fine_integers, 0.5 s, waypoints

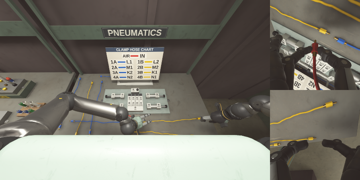R 282 -515 152, 1 9 -100, -14 -99 -9, 27, tips 0 -23 129, 23 102 129, 0 22 130, -23 100 131. L 293 -37 120, 36 -31 -88, -17 91 -39, 8, tips 0 13 144, 23 -78 145, 0 -12 145, -23 -84 143. Base. Head 0 57. Camera 123 -3 818, 54 0 -84, 0 -100 0
28201,-51481,15177,-30464,2154,-45,2742,0,-2328,12888,2303,10234,12898,0,2184,13007,-2303,10019,13136,29301,-3703,12043,-3449,27473,-5129,765,0,1317,14392,2303,-7767,14542,0,-1218,14524,-2303,-8423,14297,0,0,0,-3,9989

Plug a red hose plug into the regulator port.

28237,-52006,15135,-31293,2102,-57,2754,0,-2329,12884,2303,10237,12894,0,2224,13020,-2303,10341,12818,30415,1088,11126,4086,27551,-1209,0,0,-1377,12891,2303,-7761,14547,0,2682,11924,-2303,-8942,13938,17,11,1,-1,9988
